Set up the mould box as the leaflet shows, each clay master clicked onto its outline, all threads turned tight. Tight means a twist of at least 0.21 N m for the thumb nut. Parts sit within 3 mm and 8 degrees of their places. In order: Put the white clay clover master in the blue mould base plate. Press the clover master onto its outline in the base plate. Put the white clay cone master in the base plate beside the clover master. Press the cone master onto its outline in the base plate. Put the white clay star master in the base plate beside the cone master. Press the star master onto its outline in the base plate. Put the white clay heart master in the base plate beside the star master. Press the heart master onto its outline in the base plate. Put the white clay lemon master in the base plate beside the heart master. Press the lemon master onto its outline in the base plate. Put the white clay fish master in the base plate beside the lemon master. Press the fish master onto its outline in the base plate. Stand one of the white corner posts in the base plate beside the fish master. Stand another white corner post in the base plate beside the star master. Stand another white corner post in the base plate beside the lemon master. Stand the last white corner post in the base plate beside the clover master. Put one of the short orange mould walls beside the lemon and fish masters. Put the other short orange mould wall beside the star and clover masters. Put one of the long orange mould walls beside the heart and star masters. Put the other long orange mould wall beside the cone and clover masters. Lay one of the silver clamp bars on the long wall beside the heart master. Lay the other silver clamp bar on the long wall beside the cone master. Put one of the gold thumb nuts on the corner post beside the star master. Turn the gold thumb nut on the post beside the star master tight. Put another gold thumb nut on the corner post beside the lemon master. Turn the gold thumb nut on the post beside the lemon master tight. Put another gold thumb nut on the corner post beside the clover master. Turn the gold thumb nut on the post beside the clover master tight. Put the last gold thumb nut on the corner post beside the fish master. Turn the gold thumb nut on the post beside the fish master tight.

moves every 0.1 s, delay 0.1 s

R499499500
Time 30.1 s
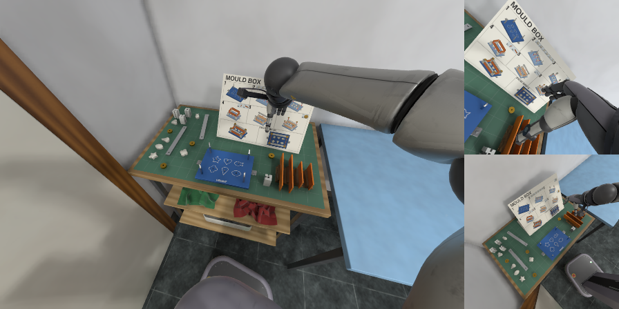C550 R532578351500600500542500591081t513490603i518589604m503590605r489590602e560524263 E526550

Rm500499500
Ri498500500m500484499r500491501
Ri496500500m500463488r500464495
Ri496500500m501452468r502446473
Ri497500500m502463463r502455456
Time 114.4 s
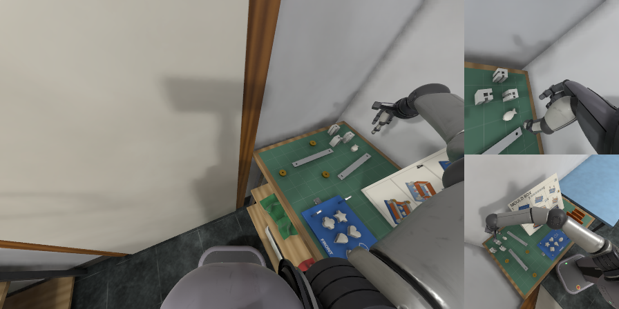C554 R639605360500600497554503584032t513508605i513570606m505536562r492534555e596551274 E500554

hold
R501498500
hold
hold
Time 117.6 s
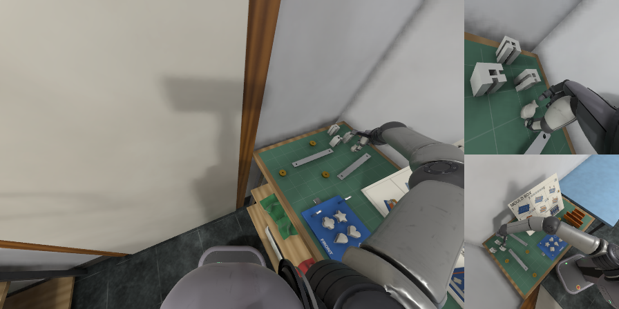C554 R641636359500600500558500581026t513513605i513566606m505536562r492534555e596564278 E500554

Rt500504500i500495500
Rt500504500i500494500
Rt500504500i500494500
Rt500501500i500498500
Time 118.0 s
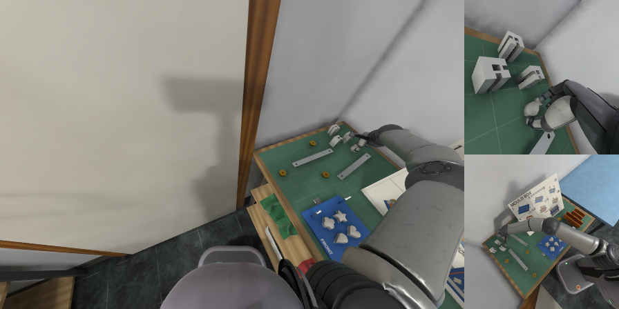C554 R641638360500600500558500581020t513516605i513560606m505536562r492534555e596565279 E500554

Rt500507499i500494499m500500499
Rt501513497i502489497m500500497r500500498
R499497499t501516496i502485495
R499488499m500500497r500500497
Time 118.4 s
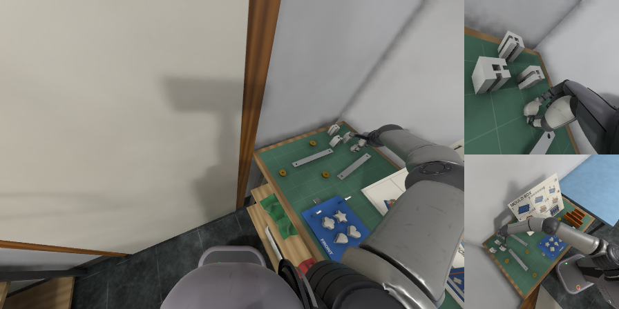C554 R641638359500600500558500581017t513518604i513559605m505536560r492534554e596565279 E500554

R499475499t501514497i501486496m500500497
R497458498500501500500t500509499i500492499r500500498e504477488
R493445495500504500500t500508499m500500497r500500498e504466483
R485442490500510500500r500500498e501456480
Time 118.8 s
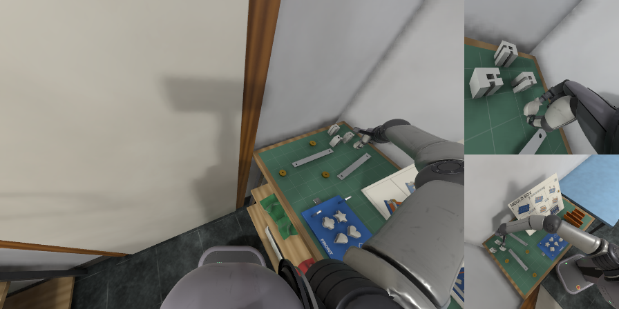C554 R641628359500600500559500581017t513518605i512559605m506536557r492534551e597559276 E500554

R477447484500516500500m500500497r500500498e496449480
R471460479500521500500e489448483
R469473476500524500500t501510498i502489498m500501498r500501498e483451488
R468484475500525500500t500512497i502487497e479457494
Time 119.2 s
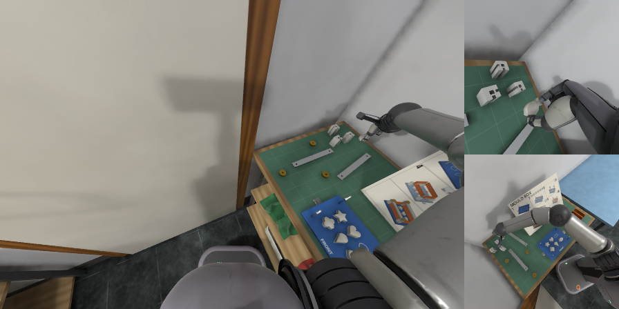C554 R633614354500600501573500568017t513518605i512559606m506537554r492534549e595543271 E500554

R468492475500526500500t501514497i503486496m500501499e476463499
R468496475500526500500t501516496i503485495r500501499
R468498475500526500500t500510498i501490497
R468498475500525500500t500507499i500494499r500501499
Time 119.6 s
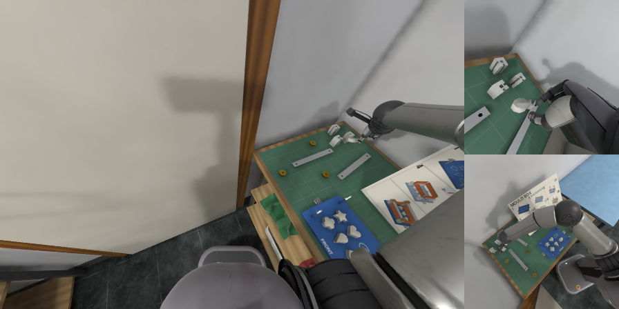C554 R623612346500600501589500546000t513530602i515547602m506538553r492535548e587531270 E500554

R467499475500525500500t501503499i500497500r500501499
R466499476500525500500t500497502i499504503m500499509r500498508
R466499476499526500500t499498502i499503503e477485506
R470499479499523500500i499503502e482489505
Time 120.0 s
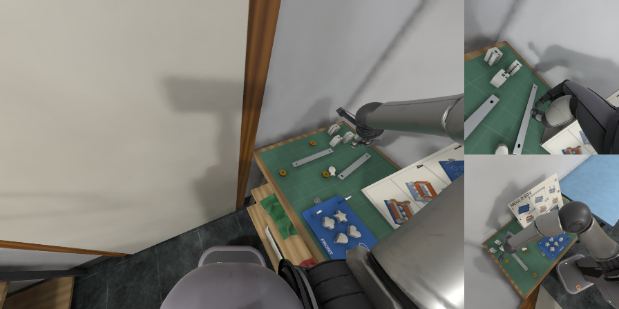C554 R613612339500600501598500520002t513528603i514549605m506536559r492533553e578524272 E500554

R480499486t500502501i500497501
R489499492500508500500t500504500i500495500
Rt500505500
Rt500504500i501494499
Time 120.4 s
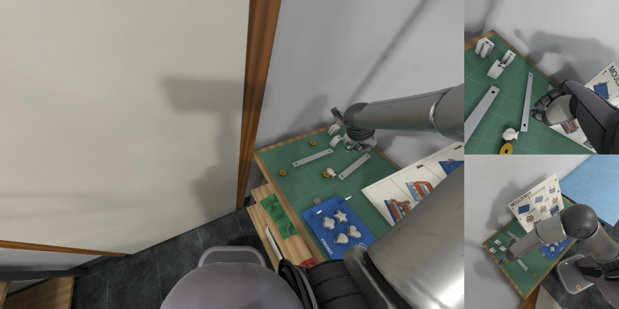C554 R608612335500600501600500507000t513531604i514546606m506537562r492533555e575523273 E500554

Rt500504500
Rt500504500
Ri500499500
Rt501507498i501493498r500501499
Rt501504498i501494498m500500498r500500498
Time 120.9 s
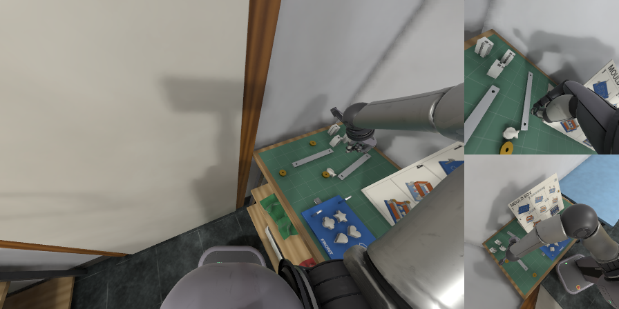C554 R608612335500600501600500507000t513534605i514544606m506537562r492533555e575523273 E500554

Rt500505498i501493498m500500497r500500497
hold
Rt500506499i500497499m500500498r500501498
R499499499500501500500i501497499
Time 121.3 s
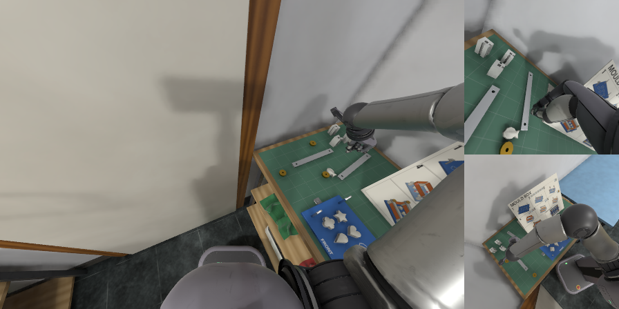C554 R608612335500600501600500507000t512533605i514542605m506537559r492534553e575523273 E500554

R497499497500506500500t501499500i500503501m499500500r500501500
R494499495500512500500t500487500i499515501m500500502r500500502
R490499491500520500500t500479499i498522500m500500504r500499504
R486500488499528500500i499521499
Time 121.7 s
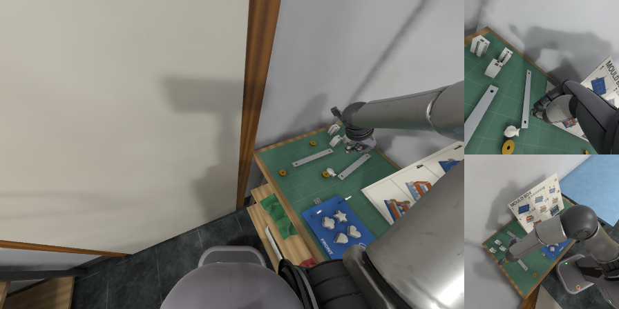C554 R607612334500600501600500496008t512525605i513553606m505536560r492534554e574522274 E500554

R484505486499533500500i499513499e490506515
R484511486499534500500t500495500
R488526489499526500500i500501500
R493537493500517500500
